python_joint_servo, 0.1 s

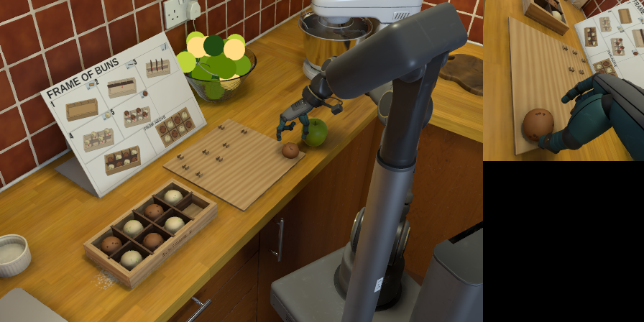R joints 56 33 41 86 18 66 -93, 495 -89 73, 0 0 -100, 40 92 0, 37, tips 12 5 105, 13 73 106, 5 36 62. Torso joints 524. Base. Camera -422 614 927, 67 -39 -63, -51 -86 0
arm.servo_j([0.972, 0.574, 0.721, 1.507, 0.308, 1.153, -1.622])
arm.gripper.move(0.037)
arm.move_thumb(0.012, 0.005, 0.105)
arm.move_index(0.013, 0.073, 0.106)
arm.move_middle(0.005, 0.036, 0.062)
torso.move(0.524)
base.move(0.000, 0.000, 0.000)

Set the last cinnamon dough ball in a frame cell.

arm.servo_j([0.965, 0.597, 0.714, 1.523, 0.301, 1.119, -1.636])
arm.move_thumb(0.013, 0.007, 0.105)
arm.move_index(0.013, 0.072, 0.106)
